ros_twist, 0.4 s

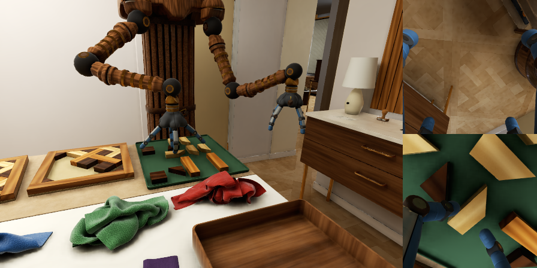R 582 -218 53, 0 0 -100, 98 -19 0, 52, tips 0 -35 179, 146 0 158, 0 36 179, -145 0 158. L 680 392 117, 0 0 -100, 0 -100 0, 195, tips 0 110 179, 110 0 179, 0 -110 179, -110 0 179. Base. Camera 1557 -540 466, -85 41 -32, 43 90 1

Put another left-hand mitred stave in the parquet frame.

right_twist: {linear: {x: -0.001, y: -0.001, z: -0.014}, angular: {x: 0.00, y: 0.00, z: 0.02}}
right_gripper: {position: 0.038}
right_thumb: {thumb_x: 0.000, thumb_y: 0.012, thumb_z: -0.008}
right_index: {index_x: -0.006, index_y: 0.000, index_z: 0.004}
right_middle: {middle_x: 0.000, middle_y: -0.018, middle_z: -0.010}
right_ring: {ring_x: 0.007, ring_y: 0.000, ring_z: 0.007}
left_twist: {linear: {x: 0.000, y: 0.000, z: 0.000}, angular: {x: 0.00, y: 0.00, z: 0.00}}
left_gripper: {position: 0.195}
left_thumb: {thumb_x: 0.000, thumb_y: 0.000, thumb_z: 0.000}
left_index: {index_x: 0.000, index_y: 0.000, index_z: 0.000}
left_middle: {middle_x: 0.000, middle_y: 0.000, middle_z: 0.000}
left_ring: {ring_x: 0.000, ring_y: 0.000, ring_z: 0.000}
cmd_vel: {linear: {x: 0.000, y: 0.000}, angular: {z: 0.000}}
